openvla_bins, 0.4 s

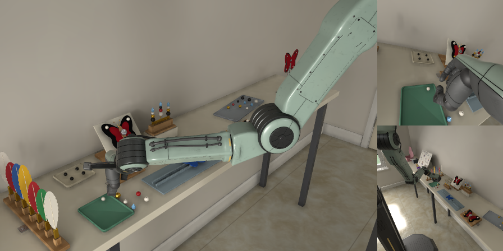R -230 179 1051, -25 81 53, -19 -58 79, 5, tips 22 39 128, 24 73 130, 8 52 89, -13 48 80. Base. Camera 694, 3 -89 -45

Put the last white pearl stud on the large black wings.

121 146 131 127 128 128 9 128 128 128 128 128 128 128 128 128 128 128 128 128 128 128
